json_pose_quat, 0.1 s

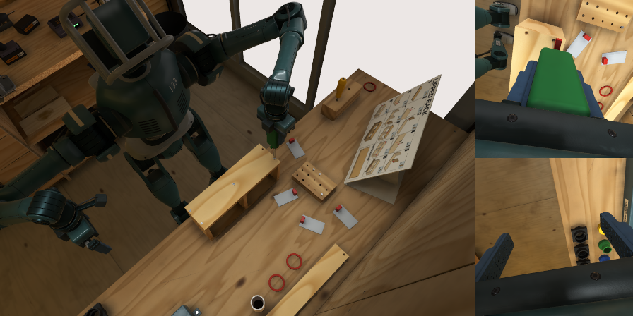R 291 -374 345, 0 1 -100, 100 0 0, 110. L 407 209 302, 0 0 -100, 100 3 0, 42. Base. Camera 767 -203 1147, -40 28 -87, 68 73 -8
{"right": {"position": [0.291, -0.374, 0.345], "rotation": [0.001, -0.706, -0.709, -0.003], "gripper": 0.110}, "left": {"position": [0.407, 0.209, 0.302], "rotation": [0.001, -0.698, -0.716, -0.002], "gripper": 0.042}, "base": [0.000, 0.000, 0.000]}

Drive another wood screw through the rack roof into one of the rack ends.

{"right": {"position": [0.292, -0.374, 0.345]}, "left": {"position": [0.408, 0.209, 0.288], "rotation": [-0.001, -0.704, -0.711, 0.001], "gripper": 0.032}}
